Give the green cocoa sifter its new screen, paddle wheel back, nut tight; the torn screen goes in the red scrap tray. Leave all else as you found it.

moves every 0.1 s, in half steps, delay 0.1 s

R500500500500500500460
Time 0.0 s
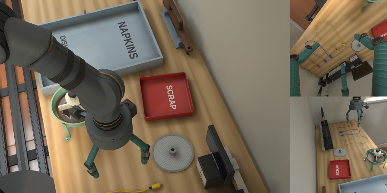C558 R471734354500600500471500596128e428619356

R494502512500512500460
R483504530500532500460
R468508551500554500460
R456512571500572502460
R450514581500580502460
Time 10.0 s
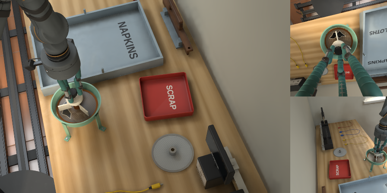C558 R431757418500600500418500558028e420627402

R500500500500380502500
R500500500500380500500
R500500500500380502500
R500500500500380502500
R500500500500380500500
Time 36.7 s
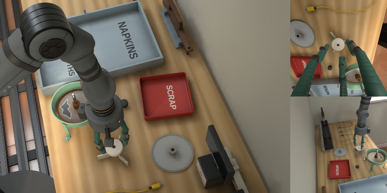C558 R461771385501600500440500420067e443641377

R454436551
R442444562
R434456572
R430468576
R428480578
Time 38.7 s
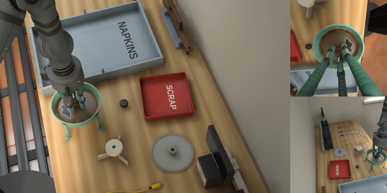C558 R431773418500600500440500420023e425641409

hold
hold
R500478500
R500456500
R500442500
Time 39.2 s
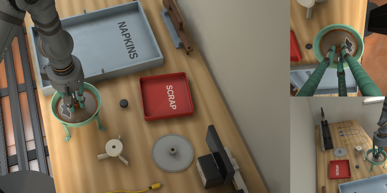C558 R431771418500600500440500420023e425639408

R500436500e468456447
R500434500
R502438500
R514454504
R530472509
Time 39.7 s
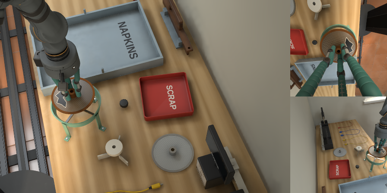C558 R431754418500600501440501420023e418627397

R560484516
R585494521
R601502525
R605508527
R605514527
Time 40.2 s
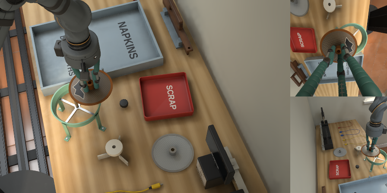C558 R448750422499600500440499420023e426628397

R603518525
R601524525
R601530527
R599536527
R597542525
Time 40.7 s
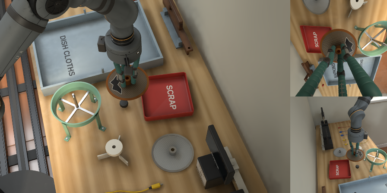C558 R476756429499600500440499420023e443642403

R589550523
R579556520
R563560518
R548562513
R530560509
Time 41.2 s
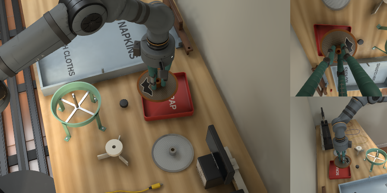C558 R498769435499600500440499420023e457663410

R516552504
R506530502
hold
hold
hold
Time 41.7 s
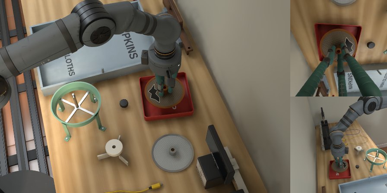C558 R503780436500600500440500420023e460674412

hold
R504520504
R508538508
R506548508
R504548504
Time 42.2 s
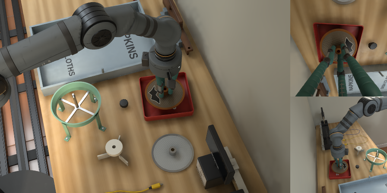C558 R503784437500600500440500420023e460678413

R500538500
R500524498
R500510500
hold
hold
